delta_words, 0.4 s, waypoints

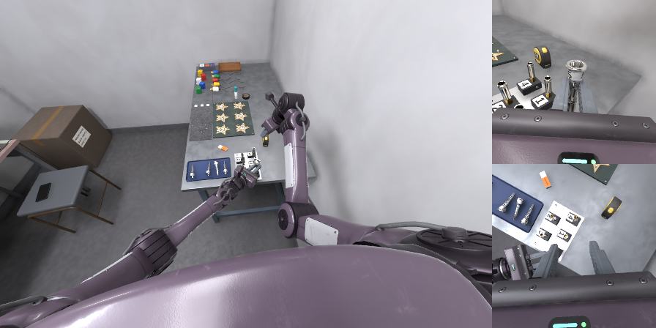R 96 516 538, -25 91 33, 76 -2 65, 47. L 58 690 474, 62 20 76, 77 0 -64, 13. Camera 1593, 0 82 58, 100 0 0

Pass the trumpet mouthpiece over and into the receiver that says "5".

R right 0 tipaway 0 L left 1 up 1 near 1 tipaway 0 open 23
